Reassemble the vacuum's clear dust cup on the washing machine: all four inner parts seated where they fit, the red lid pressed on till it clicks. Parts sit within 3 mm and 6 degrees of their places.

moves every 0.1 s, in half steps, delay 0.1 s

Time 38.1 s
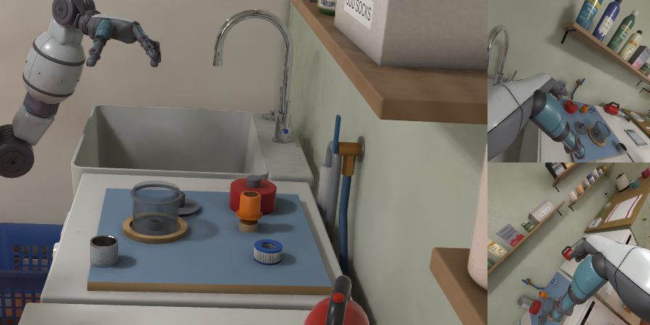C520 R368588559574533558561504420119t521486652i530630654m506630655e264669513 L432613717517548414402512487119t521513652i530370654m506370654e349695773

hold
Le492494522
Le480484555
Le470472580
Le466466586
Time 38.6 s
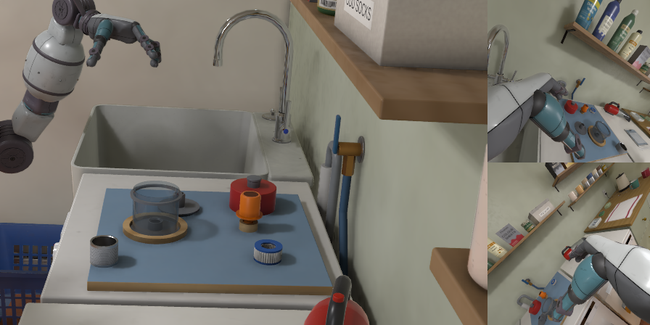C520 R368588558574533558561504421119t521486652i530630654m506630655e264669513 L432613717517548414402512487119t521513652i530370654m506370654e348693778

Le466462584
L500500500e466460580
Le466456576
Le467450574
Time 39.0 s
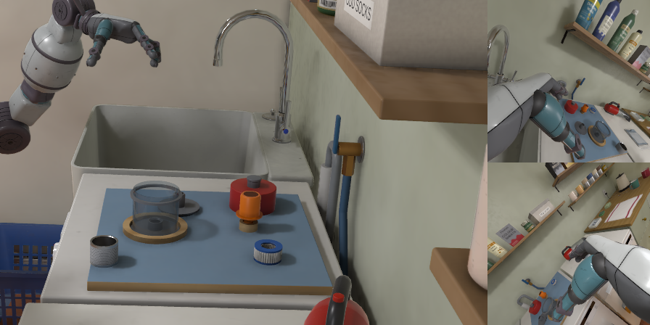C520 R368588559574533558561504421119t521486652i530630654m506630655e264669513 L432613717517548414402512487119t521513652i530370654m506370654e340683799

Le467446572
Le467444568
Le467442564
Le470440558
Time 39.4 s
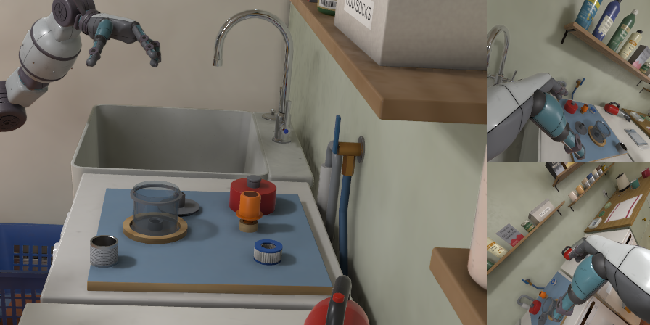C520 R368588559574533558561504421119t521486652i530630654m506630655e264669513 L432613717517548414402512487119t521513652i530370654m506370654e335675810

L500498500e472438554
L500498500e472436550
Le473436546
Le473436542
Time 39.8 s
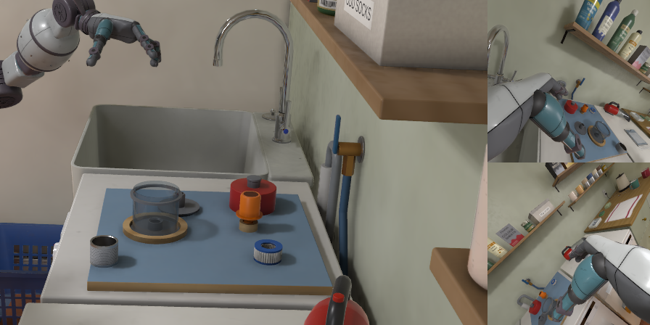C520 R368588559574533558561504420119t521486652i530630654m506630655e264669513 L432612717517548414402512487119t521513652i530370654m506370654e329662821

Le475436538
Le478440532
L500500500e480442529
Le482444525
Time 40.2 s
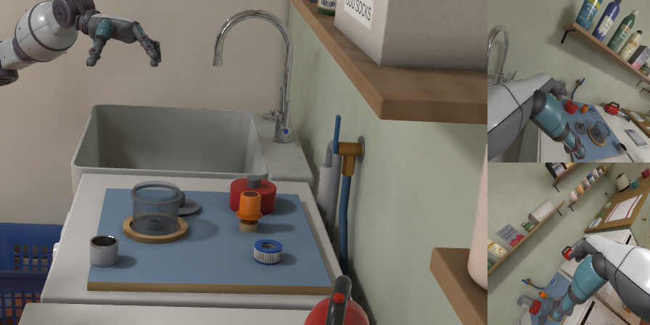C520 R368588559574533558561504420119t521486652i530630654m506630655e264669513 L432613717517548414402512487119t521513652i530370654m506370654e324649829

Le482448521
Le485450517
Le487452515
Le487452515
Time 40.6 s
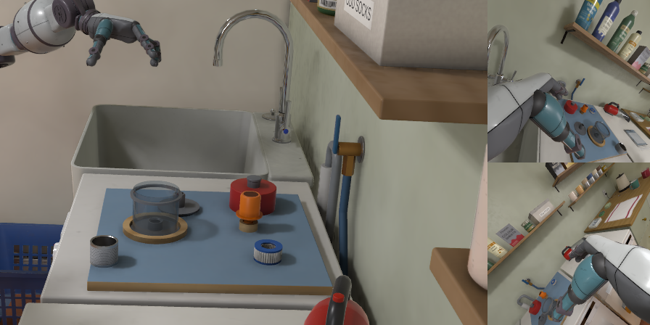C520 R368588559574533558561504420119t521486652i530630654m506630655e264669513 L432612717517548414402512487119t521513652i530370654m506370654e321638833

Le489456511
Le489458509
hold
hold
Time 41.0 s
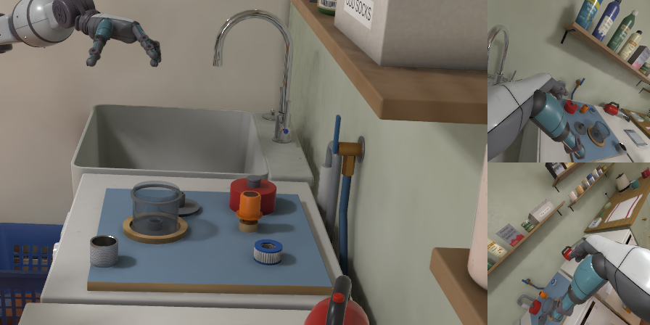C520 R368588559574533558561504420119t521486652i530630654m506630655e264669513 L432612717517548414402512487119t521513652i530370654m506370654e318629836

hold
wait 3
Lm500501500
Li498500500m500515501
Li495500500m500553484
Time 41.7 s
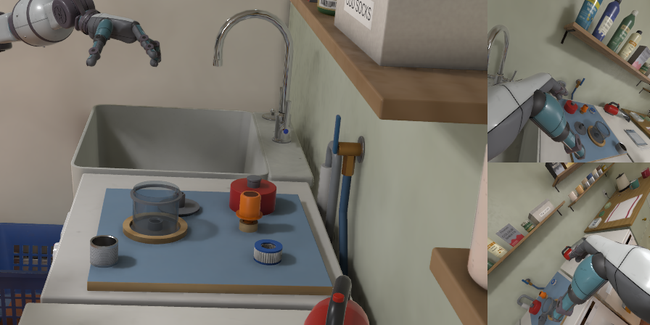C520 R368588559574533558561504421119t521486652i530630654m506630655e264669513 L432612717517548414402512487119t521514652i530370654m506371655e318628836

Li493500499m502570455
Li494500499m503553446
Lm502522460
Lm501505483
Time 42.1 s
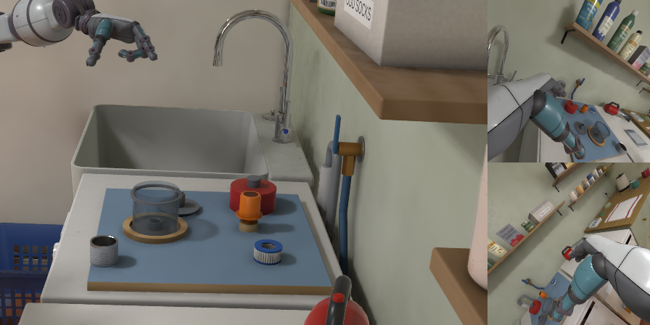C520 R368588559574533558561504421119t521486652i530630654m506630655e264669513 L432612717517548414402512487086t521514652i522371653m508443606e318628836

Lm500502492
Lm500500495
L500500498t500499500i500505501
L515504481502498500500t500496501i500511502e525502490
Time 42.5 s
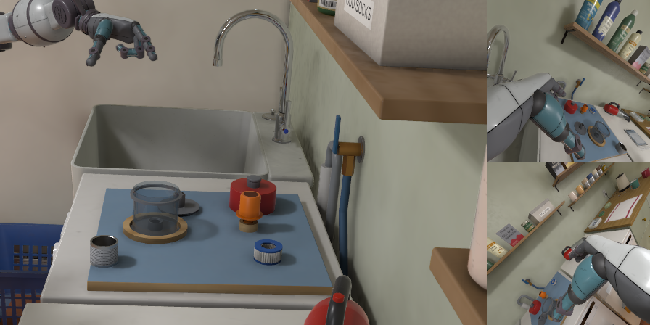C520 R368588559574533558561504421119t521486652i530630654m506630655e264669513 L432612717517548414402512487085t521514652i522371653m508446594e318628836

L539512457504494502500t500493502i500513502e560508470
L561520432506492506500t500491501i500513501e592516452
L572520419508490507500t500489500i500511500e607520438
L576524413508488507500t500489500i500511500e609520430
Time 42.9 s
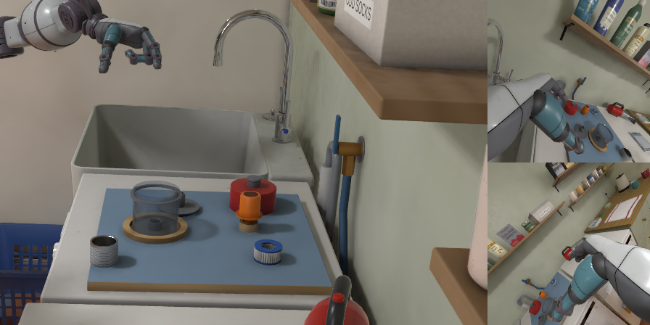C520 R368588559574533558560504420119t521486652i530630654m506630655e264669513 L441615708519551416402510484068t522505654i522387655m508445593e328629831

L576520413508488505500t500490500i500511500
L574522415508488505500t500490500i500505500
L576522415508488505500t500489500i500505500
L576522413508488505500t500490500e591502408
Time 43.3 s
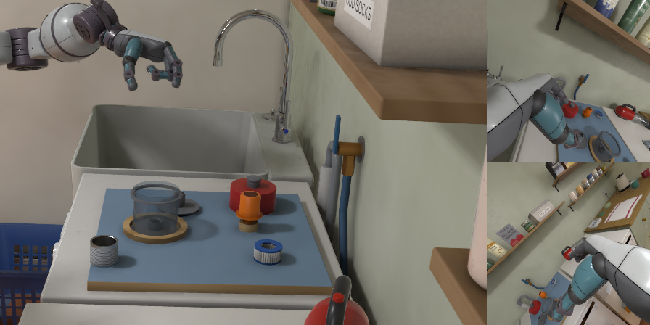C520 R368588559574533558560504420119t521486652i530630654m506630655e264669513 L456620691523556420403507477050t522492653i522398655m508445593e350633816

L576524413510488507500t500497500i500506500m500500499e585496406
L576522413510486507500t500502500i499500500e581494402
L576524413508486505500t500499500i499500500e573494401
L576526413508486505500t500497500i500503500
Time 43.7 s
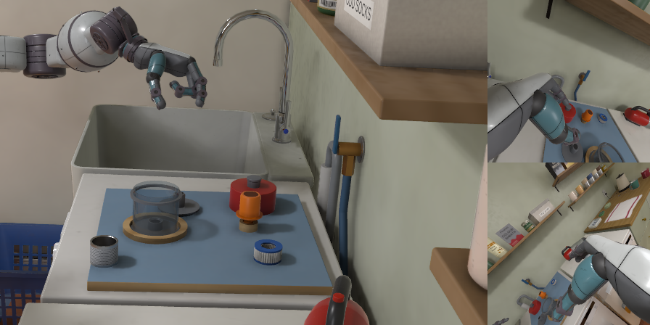C520 R368588559574533558560504420119t521486652i530630654m506630655e264669513 L472625673526562426405504470044t522487654i521401655m508445593e368633796

L576524415508488505500t500485498i502515498m500501498
L576530415508488505500t500499500i500499500m500500501
L576532415508488505500t500499500i500497500m500500501e550488389
L574536417508488505500t500505501i499492501e546484385
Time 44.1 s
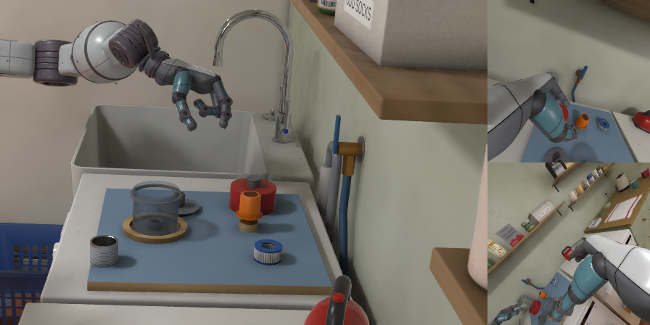C520 R368588559574533558560504420119t521486652i530630654m506630655e264669513 L488631656529566431407502463033t522480653i522406654m508446592e380632775

L572540419508488505500e538488384
L570550421508488505500e533496380
L568556425508488505500e525498381
L552558444506490502500e515506407
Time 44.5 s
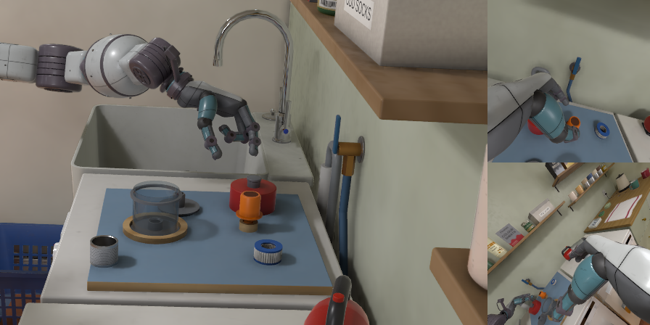C520 R368588559574533558560504420119t521486652i530630654m506630655e264669513 L502640640530571437410500457039t522483654i522402655m508445593e388629751

L533556464504492500500e506512440
L517544487
L508526495
L504512498
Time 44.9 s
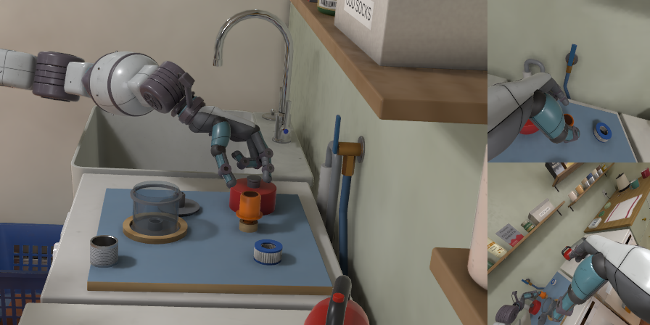C520 R368588558574533558560504420119t521486652i530630654m506630655e264669513 L509650633532573440412500453039t522483654i522402655m508445593e390631737

hold
hold
hold
hold
L502514500t500495500i500503500
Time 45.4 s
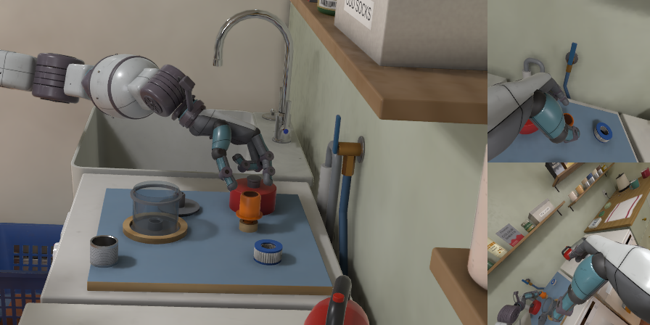C520 R368588558574533558561504420119t521486652i530630654m506630655e264669513 L509651633532573440412500453039t522483654i522402655m508445593e390632736

L504528500t500493500i500505500
L504536500t499493500i500505500
L502530500t499495500i500506500
L500518500t500496500i501506500
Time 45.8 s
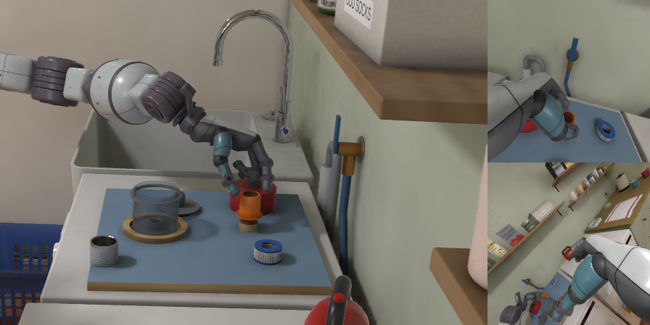C520 R368588559574533558561504420119t521486652i530630654m506630655e264669513 L509655633532573440412500453031t522477654i522406655m508446593e390634736

L500508500t500496500i500506500
L500504500t500495500i500506500
Lt500495500i500506500
Lt500499499i500502499
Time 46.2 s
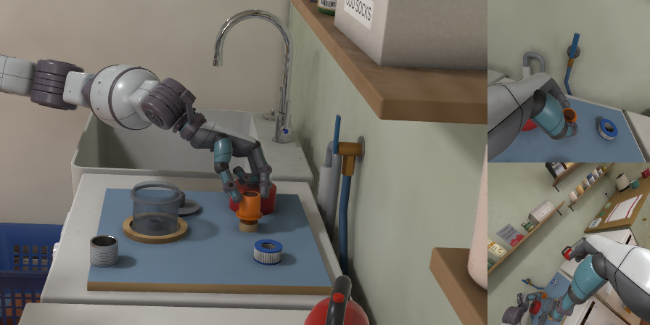C520 R368588559574533558561504421119t521486652i530630654m506630655e264669513 L509658633532573440412500453023t521472654i522412655m508446593e390636736

Lt500496499i501505499m500500499
Lt500492498i501508498m500501496
Lt501489498i501510498
L500496500m500500496
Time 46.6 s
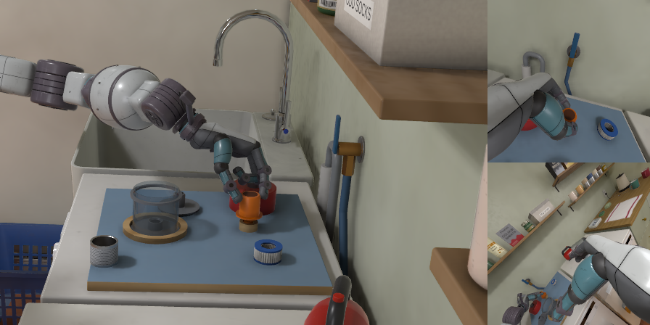C520 R368588559574533558561504421119t521486652i530630654m506630655e264669513 L509658633532573440412500453021t521472653i523414655m508446591e390636736

L500482500m500500496
L498462498m500500496e504474500
L494438498m500500496e506462502
L486422497e506458504
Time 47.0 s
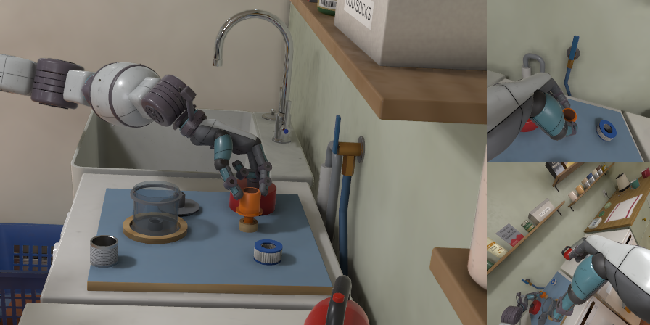C520 R369588559574533558561504421119t521486652i530630654m506630655e264669513 L509655633532573440412500453021t521471653i522414655m508446586e390634736

L466418496m500500496e503464514
L445420490e500466524
L423436486500502502500m500500496e498478532
L409454483e495490536
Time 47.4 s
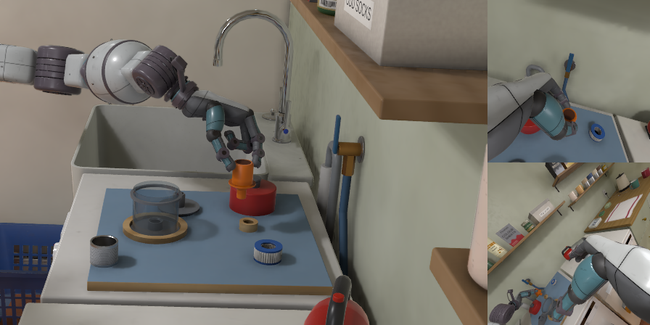C520 R368588559574533558561504421119t521486652i530630654m506630655e264669513 L503639632533573440412500453021t521471653i522414655m508446582e391627739

L399474481500504502500m500499498e496500534
L397488481e496504530
L395494478e494506528
L397502481e494510524
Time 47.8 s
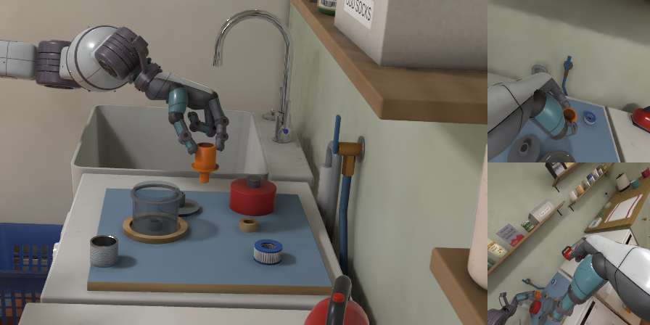C520 R368588559574533558561504421119t521486652i530630654m506630655e264669513 L483632628532573439411500454021t521471653i522414655m508445579e390626746

L409516481e495514518
L427536485502504502500e495522514
L459552491e495528512
L486558497e495530508
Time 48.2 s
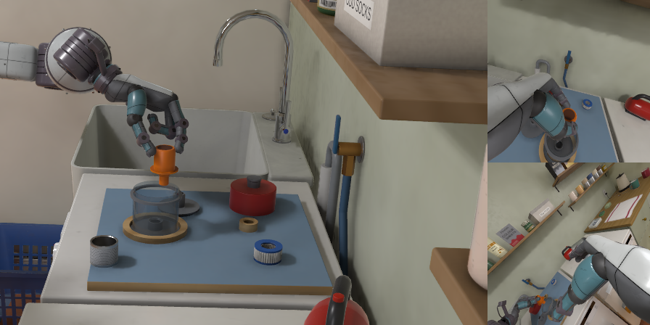C520 R368588559574533558561504421119t521486652i530630654m506630655e264669513 L465634624531573439411500455021t521471653i522414655m508445579e389628750

L500542500
L500516500
hold
L498500500
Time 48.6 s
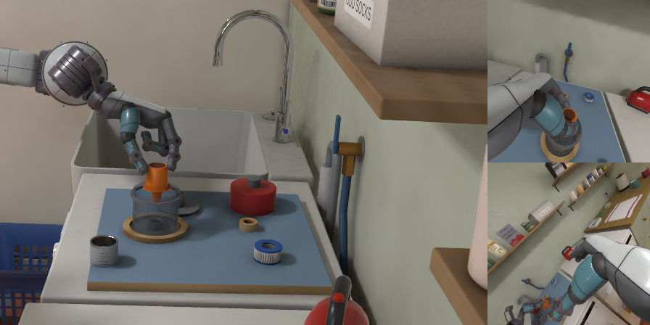C520 R369588559574533558561504421119t521486652i530630654m506630655e264669513 L463642624530573439411500455021t521471653i522414655m508445579e388633751

hold
hold
L502518500
L502534498
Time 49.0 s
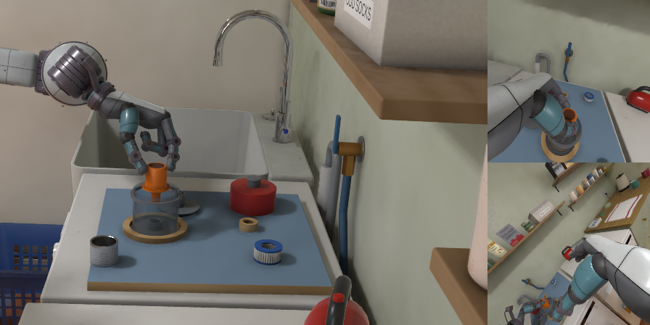C520 R368588559574533558561504420119t521486652i530630654m506630655e264669513 L463643624530573439410500455021t521471653i522414655m508445579e388633751

L500544498
L500536498e496518504
L500530500e496514506
L500520502e498508504
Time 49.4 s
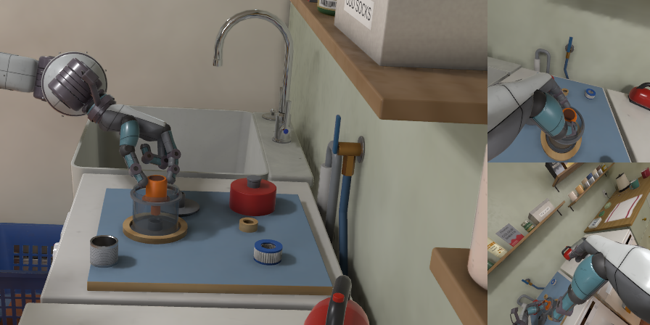C520 R368588559574533558561504420119t521486652i530630654m506630655e264669513 L463651624530573439410500455021t521471653i522414655m508445579e387638751

L500514502e498508504
L500508500e500504500
Le500502500
hold
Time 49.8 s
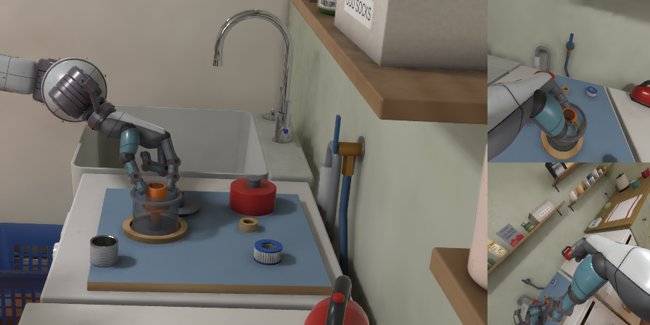C520 R368588559574533558561504421119t521486652i530630654m506630655e264669513 L463653624530573439410500455021t521471653i522414655m508445579e387639752

hold
hold
L500502500t501493499i501507499m500499500
L500504500t500498500i500502500m500499500
Lt500501500i500499500m500501500
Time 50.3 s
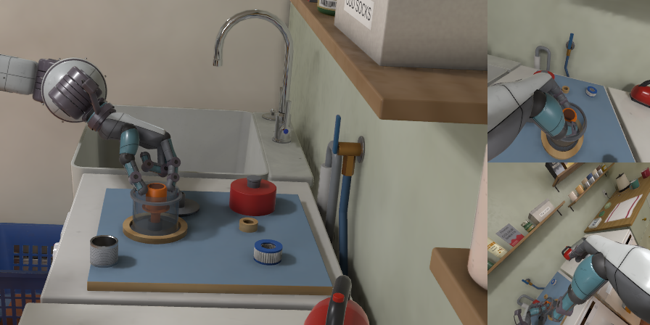C520 R368588559574533558561504421119t521486652i530630654m506630655e264669513 L463653624530573439410500455021t521471653i522414655m508445579e387639751

Lm500501500
L500500500t500501500i500499500
Lt500501500
Lt500502500i499498500
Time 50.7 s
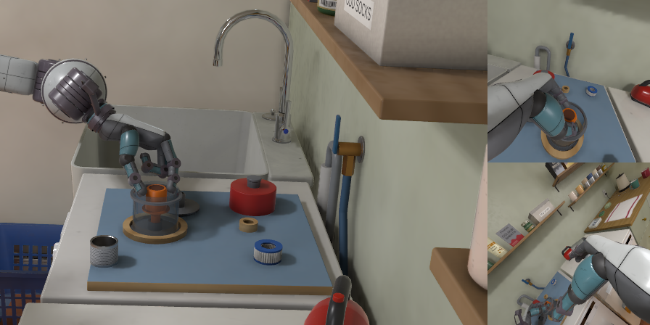C520 R368588559574533558561504421119t521486652i530630654m506630655e264669513 L463654624530573439410500455024t521473653i522412655m508445579e387639751

Lm500500502
Li500498500m500500503
hold
hold
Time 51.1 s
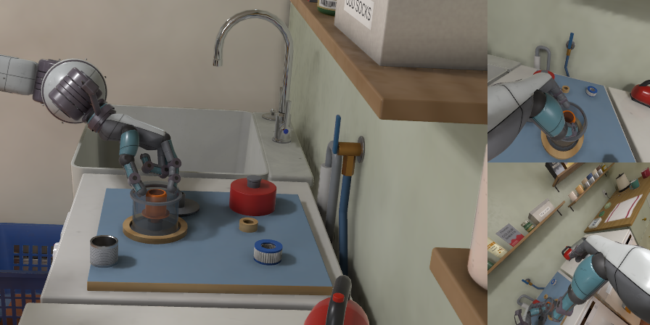C520 R368588559574533558561504421119t521486652i530630654m506630655e264669513 L463654624530573439410500455025t521474653i522411655m508445580e387639751

L500478500t501503500i500498500
L496456494t500508500i499493500m500501505e507472492
L484448471500504500500t500510500i499491500m500500507e510468479
L470460444500508500500t500510500i500490500m500500508e511476463
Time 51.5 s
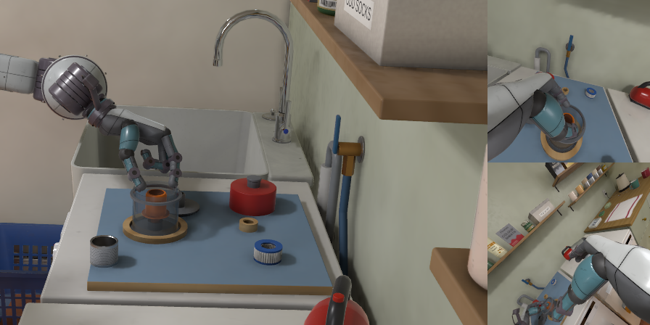C520 R369588559574533558561504421119t521486652i530630654m506630655e264669513 L463650624530573439410500455030t522477653i522408655m508446583e387637751

L462486421500512500500t500507500i500492500m500500506e510494449
L458508413500512500500m500500504e508504444
L456530411500512500500i500498500e506514442
L456534413500514500500m500500501e504516444
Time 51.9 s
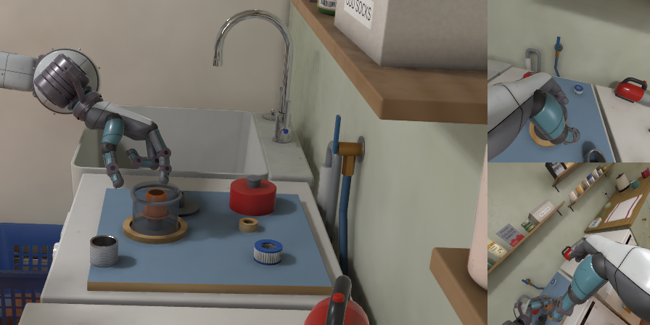C520 R368588558574533558560504420119t521486652i530630654m506630655e264669513 L455646609526573437408500462045t521487653i521397655m508446591e389635741

L458540417500514500500m500500501e500522446
L461544423500512500500e498524450
L468550440498508500500e497526462
L479546460498506500500
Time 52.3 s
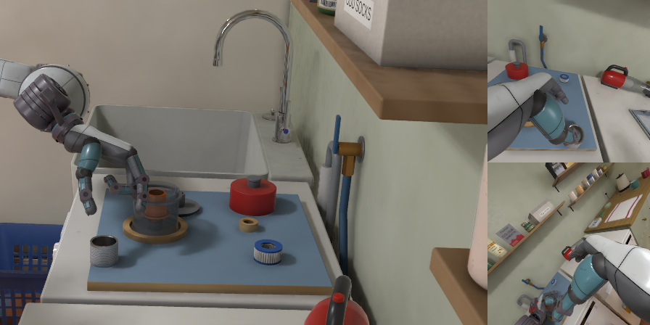C520 R368588559574533558561504420119t521486652i530630654m506630655e264669513 L447654592520574435404500471046t521487653i521397655m508446593e390638730

L491530481
hold
L500502500
hold
